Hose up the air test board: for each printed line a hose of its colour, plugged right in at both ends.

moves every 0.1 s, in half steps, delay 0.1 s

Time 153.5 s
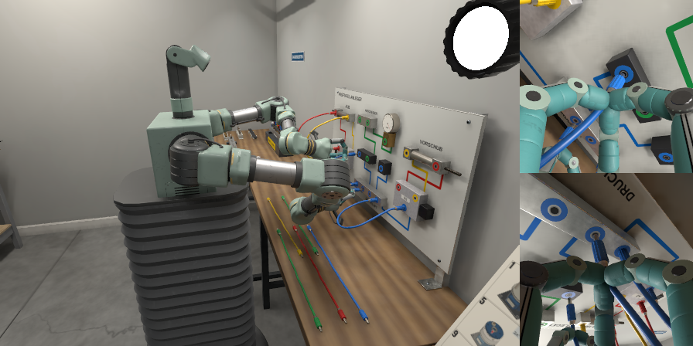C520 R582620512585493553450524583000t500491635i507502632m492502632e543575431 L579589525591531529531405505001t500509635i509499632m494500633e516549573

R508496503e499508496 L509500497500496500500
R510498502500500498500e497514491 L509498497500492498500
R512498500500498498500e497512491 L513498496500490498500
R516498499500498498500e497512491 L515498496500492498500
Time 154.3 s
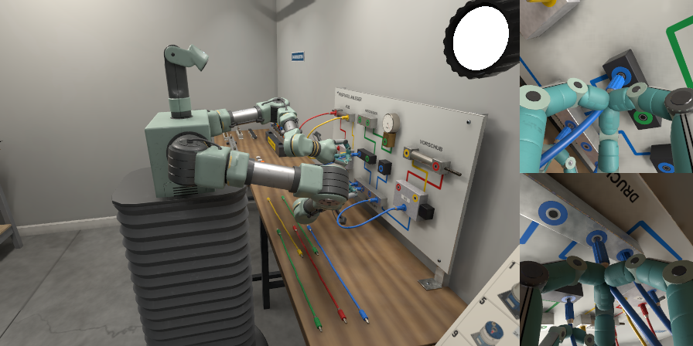C520 R584619513584492554449524583000t500492635i507503632m492502632e542578429 L582589524589530534529405506000t500509635i509499632m494499633e518550570

hold
hold
R520498499 L517496507
R531498499e500502502 L526496512
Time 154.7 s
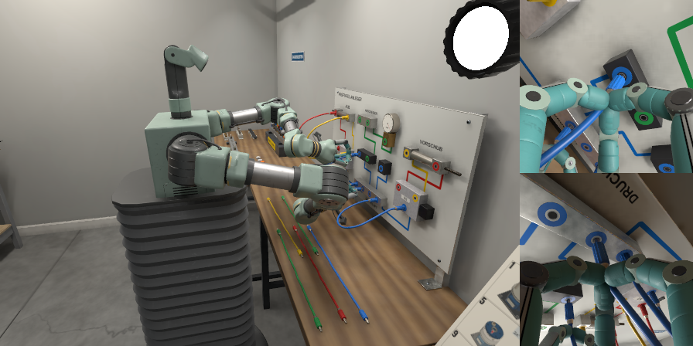C520 R584619513584492554449524583000t500492634i507503632m492503632e542578429 L582589524589530534529405506000t500509635i509499632m494499633e518551569

R543498499e498508498 L538496516
R547498499e497514493 L542496517
R555498501e497512493 L550498514
R561498501i474486473e498508498 L556500515
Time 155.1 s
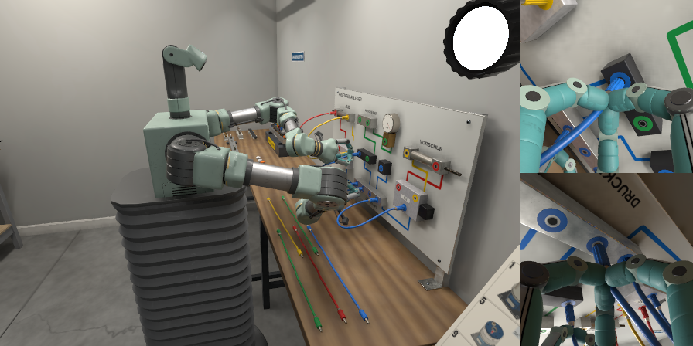C520 R586620513584492554449524582000t500492634i507503632m492503631e542579428 L584589525589530534529405506000t500509635i509498632m494499632e518551570

R559500499t500521480 L553502512
Lt500478479
Li470514473m527514472
Rt500520481i474485475
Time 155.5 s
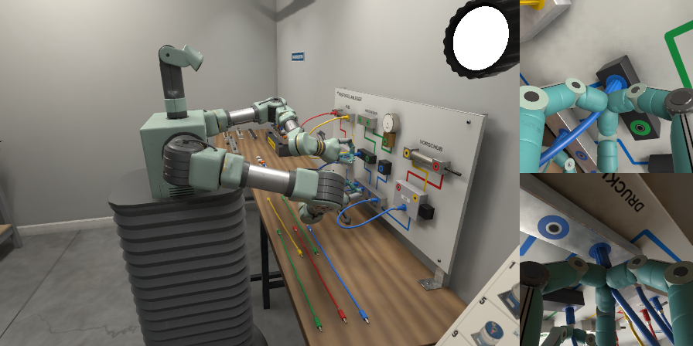C520 R588620513583492555448524582000t500493633i507504631m492504630e541581427 L586589525589530534530405506000t500508634i509497631m494498631e518551570

Rm528484475 Lt500479480
L540502514m527515473
R535498499 L530500513
R516498499 L511498508
R498498498 L495498505
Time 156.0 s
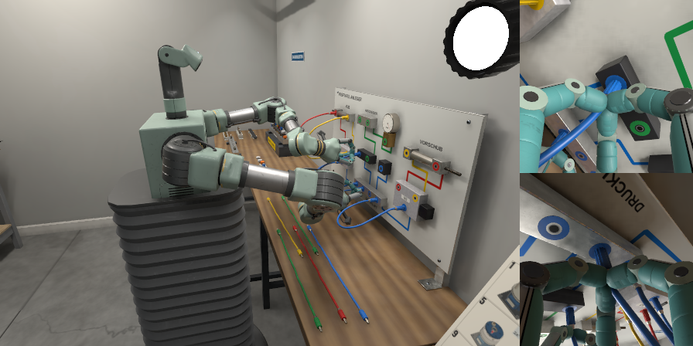C520 R588620513583492555448524582000t500493633i507505631m492504630e541581426 L586589525589530534530405506000t500508633i510497631m494497631e518551570

R488498498 L486496502
R484496498i474485474m528485474 L482494501m527514472
R484496498e499504496 L482494499
R486496498t500521479m528485473e500500502 L486494500
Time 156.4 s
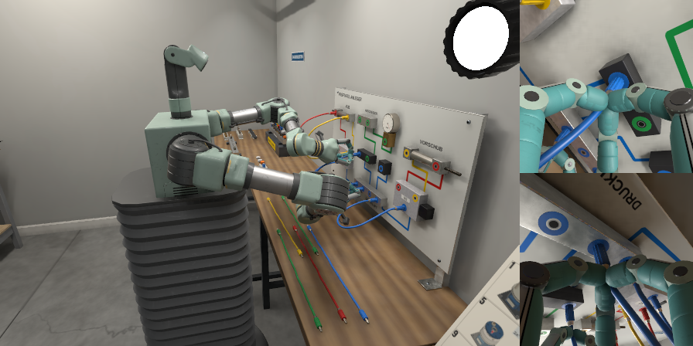C520 R587620513584493554449524583000t500493634i507503632m492503632e541583425 L584589525589530534530405506000t500508635i509498632m494498632e518550570

Ri474486472 Lt500478478
Ri473486472m528486472 Li470513471m527513470
Rm528486471
hold
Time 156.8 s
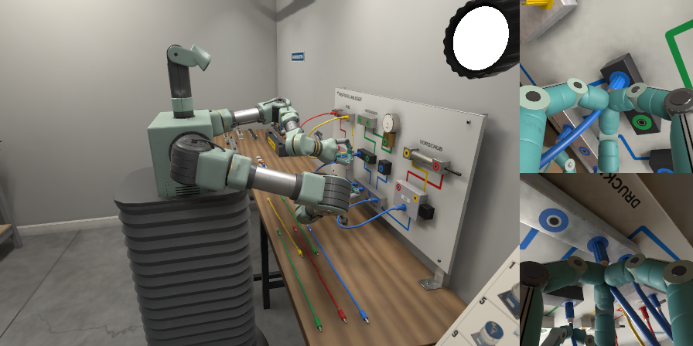C520 R586620512584492554449524583000t500492635i507502632m492502632e541582424 L584589525589530534529405506000t500509635i509499633m494499633e518550570

Rt500523477i473486471
Rt500522477m528486471 Lt500478478m527513470
R494496499t500516483i480490480m521490480 Lt500484485i477509480m520509480
R496496499t500502492i495499493m506499493 L494494499t500498494i493500493m504500493
Rt500492497i507506500m494506500 Lt500508498i505493499m492493499
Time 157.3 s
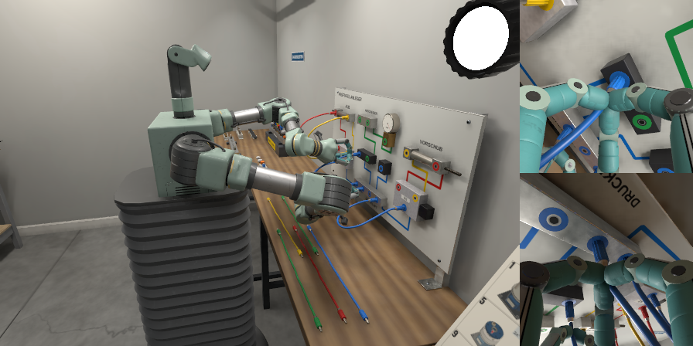C520 R586620512584492554449524583000t500491635i508502633m492502633e541582424 L583589525589530534529405506000t500509635i509499633m494499633e518550570

R496496497t500490498i508508500m491508500 L496492499t500510498i507492500m491491500
R493496491i508508501m491508501 L490488496t500510500i508491500m491492500
R493494483t500496501i505504501m494504501 L488480496t500504500i505494501m495496501
R487492470i501501500m499501500 L481470495i501499500m499499500
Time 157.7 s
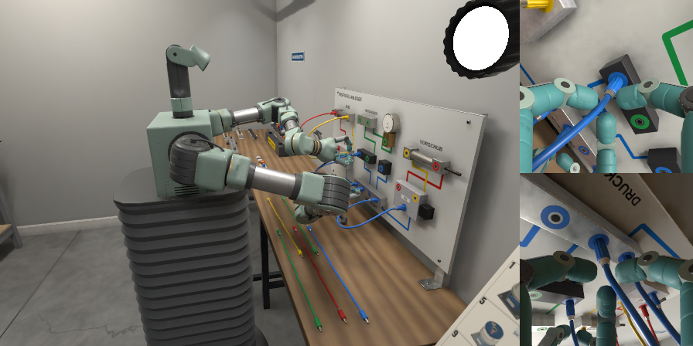C520 R585619512584492554449524583021t500482633i516509632m484509632e541582424 L583588525589529534529405506020t500518632i516491632m484491632e517550570

R476490460i499499500 L468462495498498502500
R455492463m501499500e495502465 L441466491491486505500i499502500m501501500
R440494472500502500500 L417476487484474510500e504428452
R428498481500504502500 L402486482480464513500e499386419
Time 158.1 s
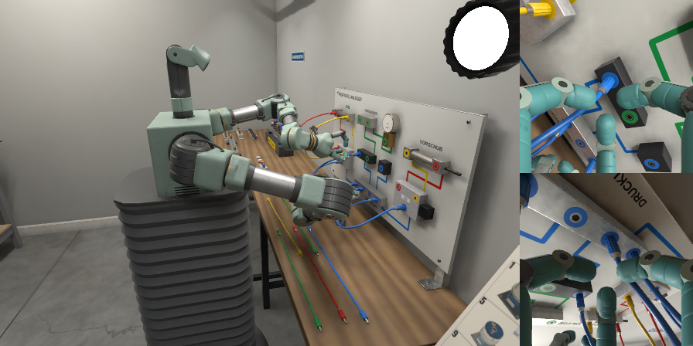C520 R581619506584493554449524583021t500482633i516509632m484509632e540582418 L577583524588532536530405510021t500519633i516491632m484491632e517546570

R424500484499506504500 L399486484477458515500
R424500482497508506500 L398486482477456515500
R426504480496508510500 L399486474477454515500
R431506477492510515500e486530484 L399488462476452510500
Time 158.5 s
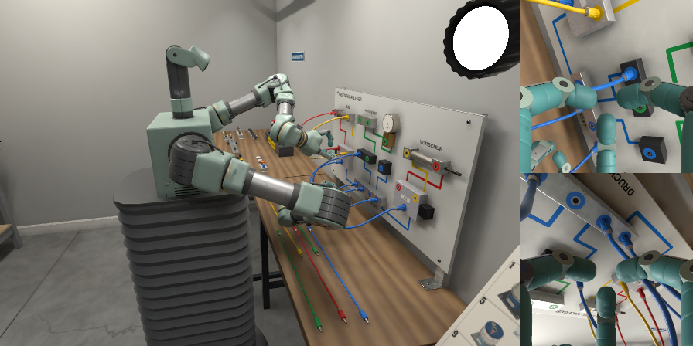C520 R569619503586495551452524584020t500482633i515509632m484509632e539587415 L561581521576543549533410528020t500519633i516491632m484491632e516526556

R435508474488510522500 L400492452475452506500
R442510471485514530500 L405498449475454502500
R448514468482516536500 L410506453476456498500e470456406
R456514469480518539500 L420516471478460499500e480476434
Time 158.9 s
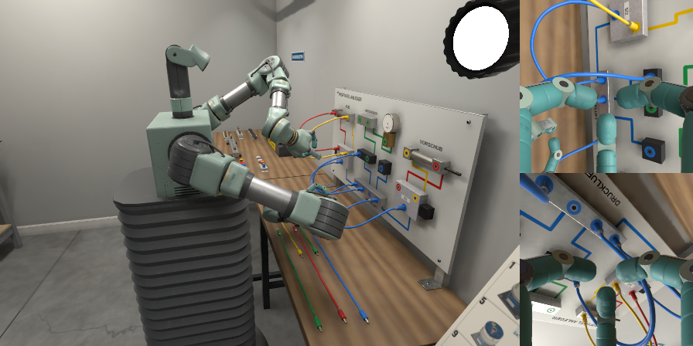C520 R560621498589510545454523586020t500482633i515509632m484509632e536592412 L546581513560553560526416548020t500519633i516491632m484491632e511511537

R462514470478518539500 L431524491478464499500
R468514473475520541500 L441532515478468501500
R472514475475522541500e484538514 L450536535477472502500
R473514478478524539500e480548523 L453542551479474507500
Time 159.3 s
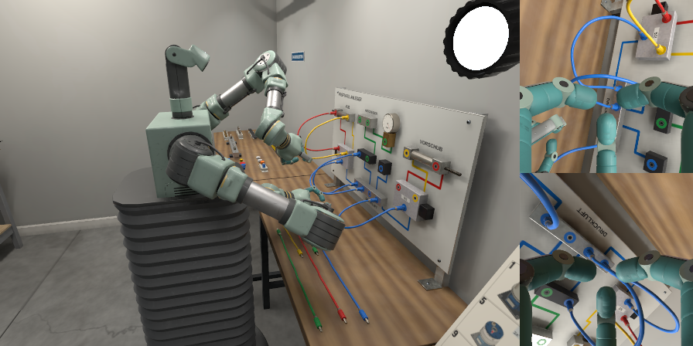C520 R554625492588535533458525587020t500482633i515509632m484509632e533598411 L534585511548560564514423562020t500519633i516491632m484491632e508507528

R475512478478524539500e477554529 L458542562480476509500
R479512478480524535500 L463540565482480509500
R480510483483522532500e474554534 L470536564484484510500
R482508487485518528500e513490534 L472534562486486510500
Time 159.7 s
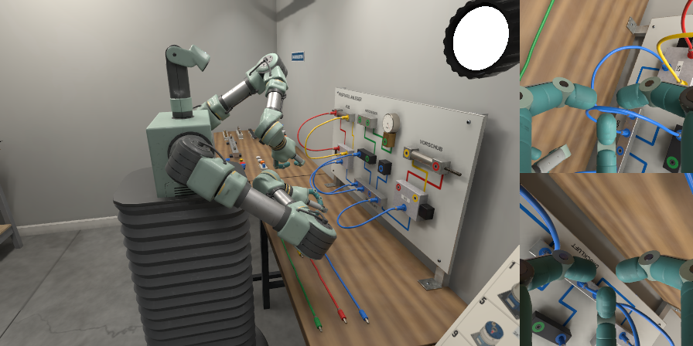C520 R551628487582556516464527589020t500482633i515509632m484509632e529607415 L528593520538569562508431572020t500519633i516491632m484491632e510509537

R484508487486518526500e559406538 L473534567486486512500
R484506483483520528500e579358539 L475536571486486514500
R483508477481524529500e572348542 L475538579485484516500
R480508475480528535500e552362543 L476542585485484516500e498558627
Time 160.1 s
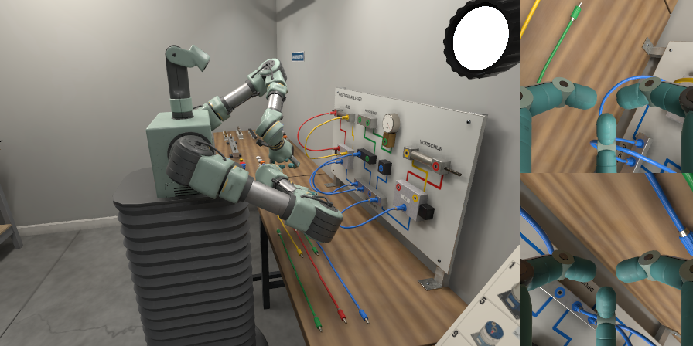C520 R548630485573568503469530590020t500482633i515509632m484509632e535599421 L523599531528576559507437578020t500519633i516491632m484491632e511513551

R478510472482530538500e536384538 L476546589485482518500e493574637
R476510474482530540500e526402528 L476550587485480518500
R476512474482530540500e514430525 L481552582485478518500
R474514474482528540500e508458513 L484554574487478518500
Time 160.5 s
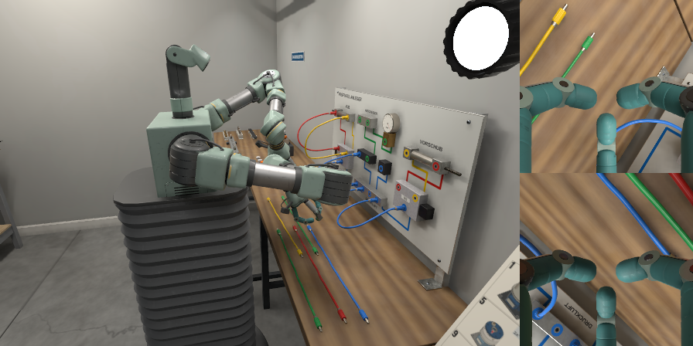C520 R545633480557580484477535591020t500482633i515509632m484509632e542577427 L519607545514583554504445584020t500519633i516491632m484491632e509523572

R474516470482528540500 L490558563487476516500
R475516468481526542500 L496564552490474515500
R477518466481524542500 L503576535490472511500
R479520464481522542500 L514592516493470507500
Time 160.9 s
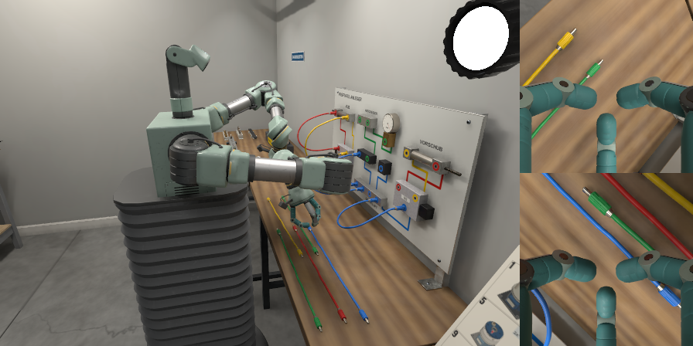C520 R541636475534588467483540590020t500482633i515509632m484509632e543571430 L517617555499587548497452587020t500519633i516491632m484491632e505534587

R485520465484520536500 L520600501498474502500
R494518471487514528500 L524596492500482498500
R501514478491510519500 L522580489500490498500e521578485
R502508484494506511500 L515560492
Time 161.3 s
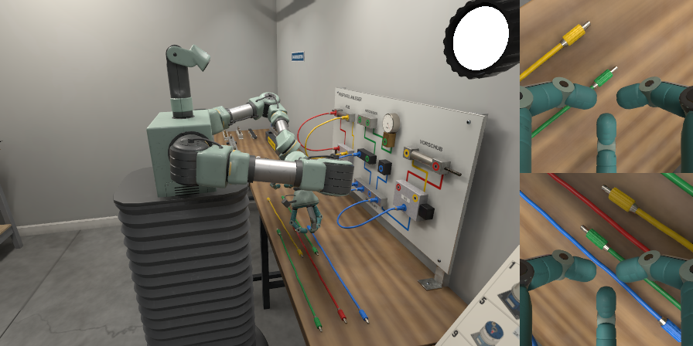C520 R538639470513589456484545588020t500482633i515509632m484509632e543571428 L520633556491588546486453587020t500519633i516491632m484491632e507547588

R502504490 L509538497500498498500
hold
R500498498498500502500
L500500498
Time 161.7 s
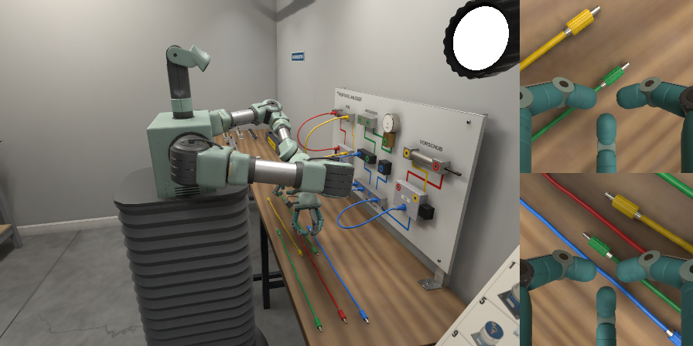C520 R539640468509588454484547587020t500482633i515509632m484509632e543572427 L522640556491588546484453587020t500519633i516491632m484491632e509555587

R500498498500500500500
R498498498
hold
hold
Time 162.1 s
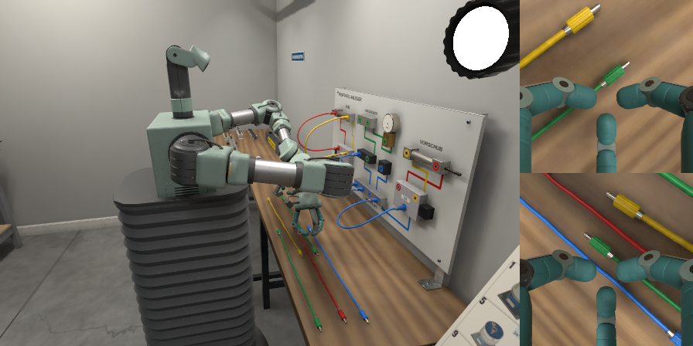C520 R539640468509588454484547587020t500482633i515509632m484509632e543572427 L522640556491588546484453587020t500519633i516491632m484491632e509555587

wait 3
L498496498
hold
hold
R501512496t500502499i498499499m502499499 L500512502t500499499i498501499m502501499
R501526494t500506497i493496496m507496496e493538495 L501528506t500494496i492504495m508504495
R503542492t500502498i497498498m503498498 L503544509t500498499i498501499m503501499
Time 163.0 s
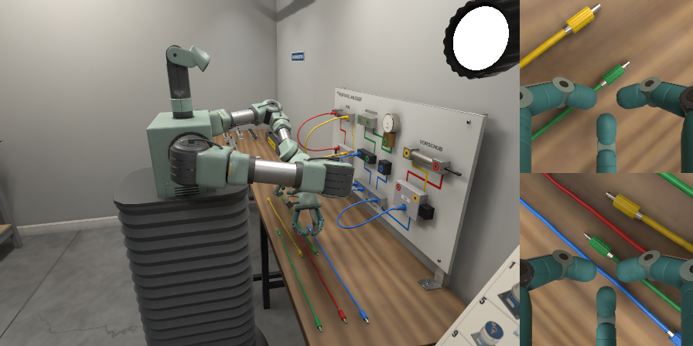C520 R539641468509588454484547587020t500482633i515509632m484509632e543573427 L523640556492588546484453587020t500518632i515491632m485491632e509555587

R503548492t500506497i492495495m508496495 L505550509t500494497i492504495m508505495
R503546492t500498502i503501503m498501503 L501546506t500501501i500500501m500500501
R499536494m497502503 L499536504t500496499i495503498m505503498
R499524496500500500500 L500524500t500503503i505497504m495497504
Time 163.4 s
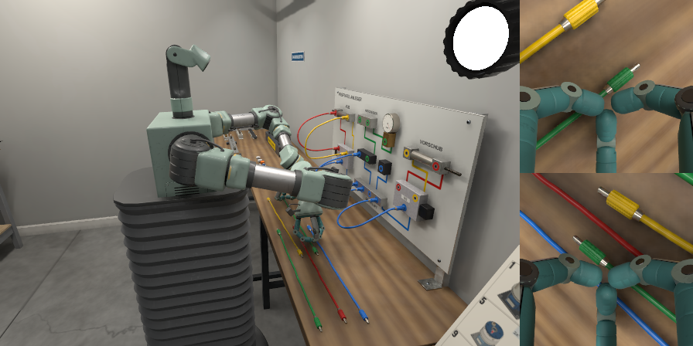C520 R540648467509588454484547587007t500487630i509505629m491505629e541580426 L523648557491588546484453587006t500513630i509495628m491495629e509562588

R498514498t500499501 L498514500
Ri502502501 L498506498
Ri502503501m497503502
Ri503504502m497504503 Lm498499501
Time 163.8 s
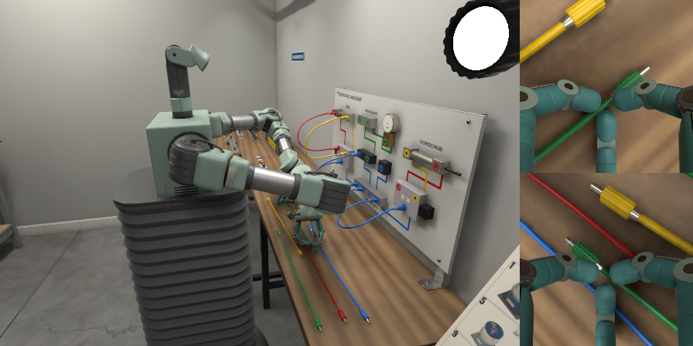C520 R540651467509589454484546587012t500484633i512505631m488506631e541583426 L523651557492588546484453587013t500515632i512493632m488493632e509564587

Ri503505503m496504503 Lt500501501
Ri503506503m496505504 Li502498501m498498501
Ri504506503m495505504 Li502498502m497498502
Ri491496501m509496501
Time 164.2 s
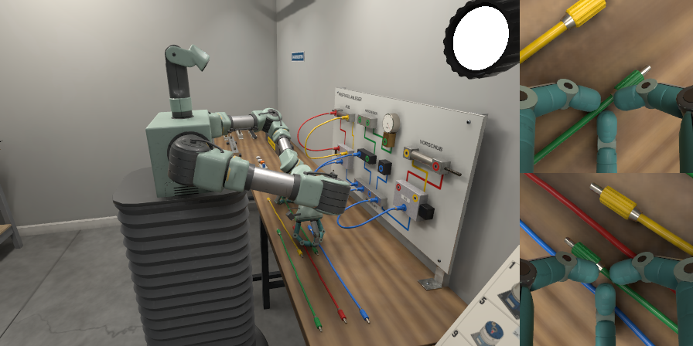C520 R540651467509589455484546587012t500484633i512505631m488506631e541583425 L523651557492588546484453587014t500516632i513493632m487493632e509564587

Ri491496501m509496501 Lt500501501i502498502m497498502
Ri491496501m509496501 Lm497497502
Ri490497501m510496501
Ri489497500m510497500 L498502500500500500500i503497502
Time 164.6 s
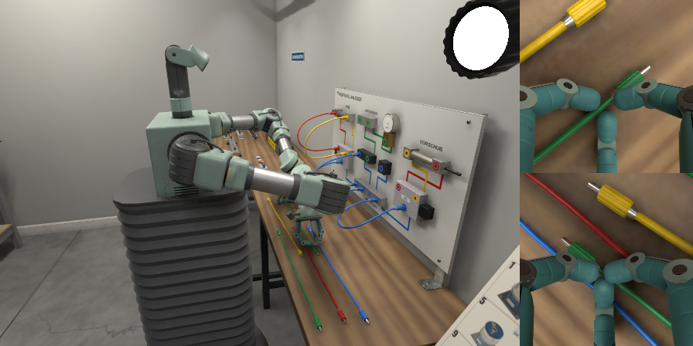C520 R540651467509589455484546587006t500484633i509501634m492502634e541583426 L523651557492588546484453587014t500516632i513493632m487493632e509564587

Ri489498500m511497500 Li503497503
Ri487497497m513496496 Lt500501502
Ri486496494m514496494
Ri485497493 Lm498497502
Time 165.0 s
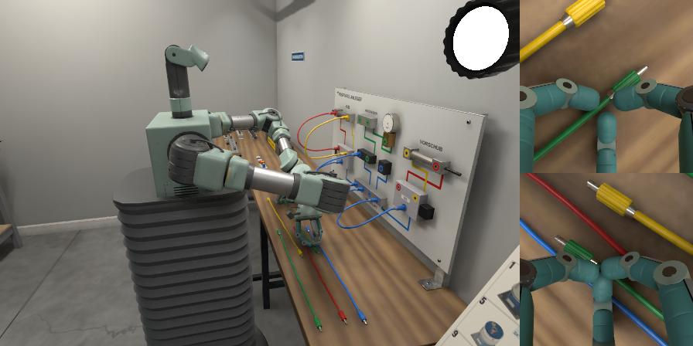C520 R540650468509589455484546587004t500484633i508499639m493499639e541583426 L523651557492588546484453587015t500515632i514492632m486492632e509564587

Lt500503503
hold
Lm498498502
hold
Lt500504503
Rt500505500i493502493m507502493 Lt500498502i498501501m502501501
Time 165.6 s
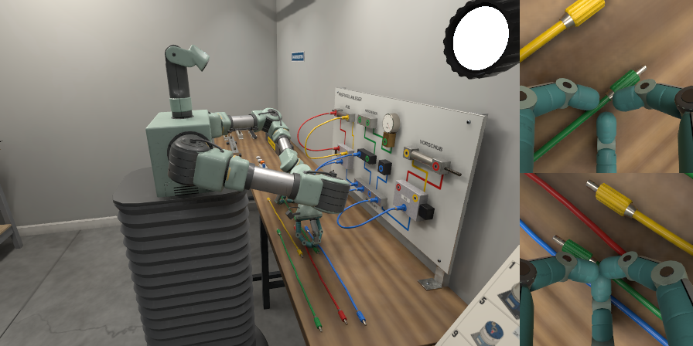C520 R540650468509589455484546587004t500484633i507498639m493498639e541583426 L523651557492588546484453587015t500515632i514492633m486492632e509564587

Rt500506500 Lt500497501i496502500m504502500
Rt500506500 Lt500496501i495502500
Rt500506500 Lt500496501i495502500m505502500
Rt500506500i493501496m507500496 Lt500497501i495502500m504502500
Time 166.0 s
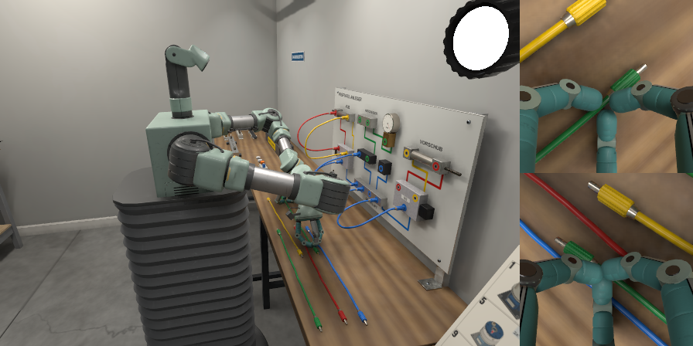C520 R540651467509589455484546587001t500489633i508500637m493500637e541583426 L523651557492588546484453587008t500511632i511494633m489494632e509564587

Rt500506499 Lt500501501i495502500m504502500
Rt500507499m506500496 Li499500499m505503499
Lm505503499
Rt500507498 Lt500499500i497501499m502501499
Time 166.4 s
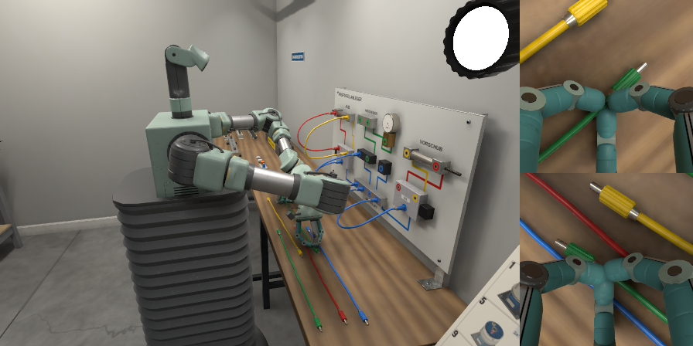C520 R540651467509589455484546587000t500492634i508501637m493501637e541583426 L523651557492588546484453587005t500511633i510495634m491495633e509564587

Rt500505497i491498494m509497494 Lt500492495i487506491m511507491
Rt500511491i482493485m518492485 Lt500484488i477511480m520512480
Rt500518484i474488473m526487473 Lt500479483i473515471m525515471
Rt500523478i468485462m531484462
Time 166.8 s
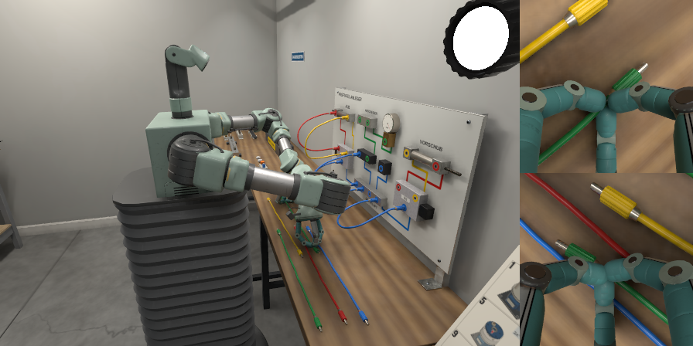C520 R540650467509589455484546587000t500493635i508502637m493502637e541583426 L523651557492588546484453587003t500510632i509496633m492496632e509564587

Lm526514473
Rm531485463 Lt500480482
hold
hold
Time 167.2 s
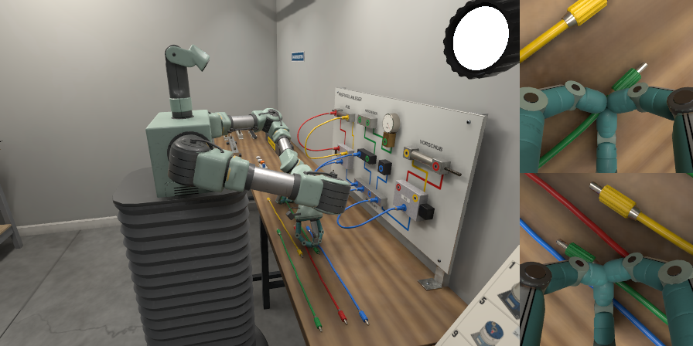C520 R540651467509589455484546587000t500494634i508501636m493501636e541583426 L523651557492588546484453587002t500509633i508496632m492496632e509564587

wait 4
R497506495 L498500500
R496500497 L498494498
R496486501 L499480496
R495470503 L499462494
R495452507 L499446492
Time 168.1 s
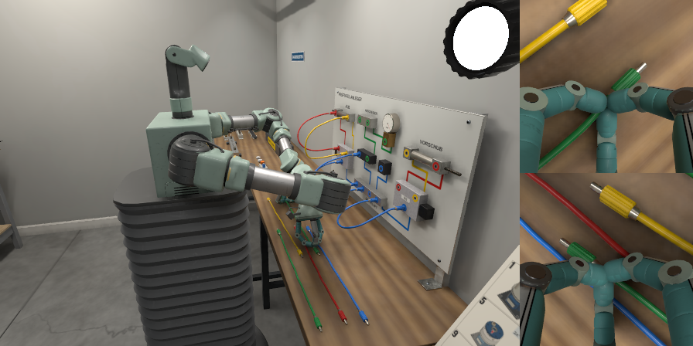C520 R540650467509589454484546587000t500494634i508501636m493501636e541582426 L523651557491588546484453587002t500509633i508496632m492496632e509564587

R496438510e510452512 L498438489i473514472m525514473
R495444507 L497446491t500479481
R497458506 L497458493
R498474502 L499476496
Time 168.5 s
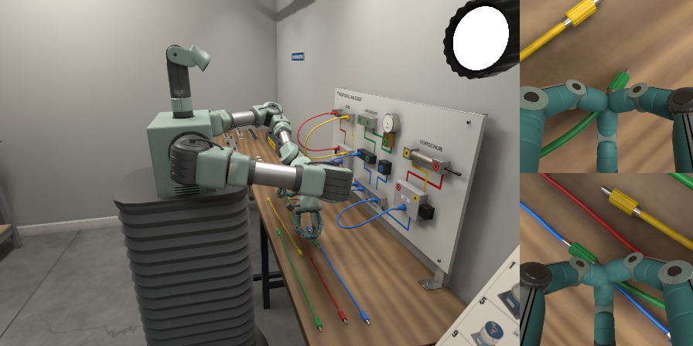C520 R540642468509588454484547587000t500494634i508501636m493502636e543575428 L524642556492588546484453587001t500509633i509497632m494497632e509556587

hold
hold
L498496498
R498498500
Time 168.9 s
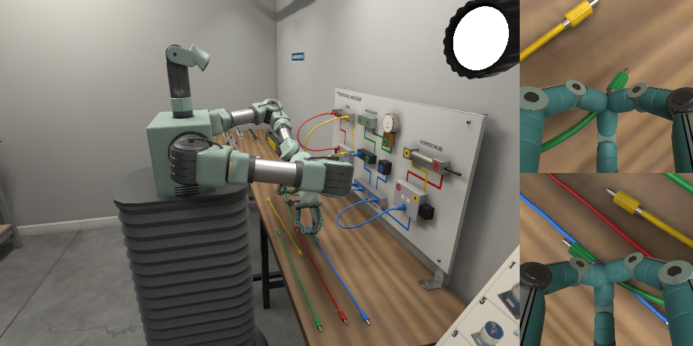C520 R540639469509588454484547587000t500494634i508501636m493502636e543572428 L524639555492588546484453587001t500509633i509497632m494497632e509554586

hold
R496492499502496498500 L495486495
R492482501505490497500 L491468491e497486504
R489468506511480492500 L489438482498504498500e496460499
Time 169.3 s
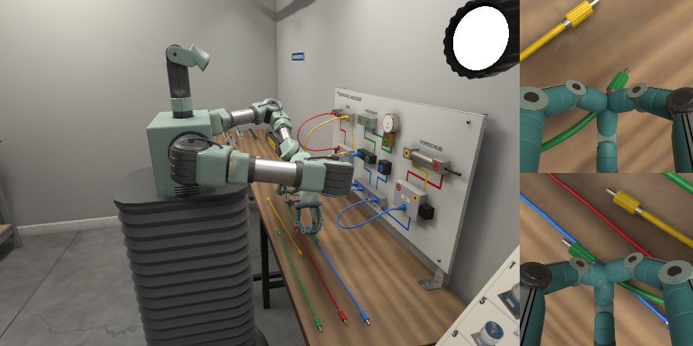C520 R540639469509588454484547587000t500494634i508501636m493502636e543572428 L524639555492588546484453587001t500509633i509497632m494497632e509553586

R486452512516472488500 L488406474497508493500
R489440519521464485500 L492380462496512489500
R496434524523462483500 L497368455496514487500
R505434531525460482500e498496475 L502366448498518488500
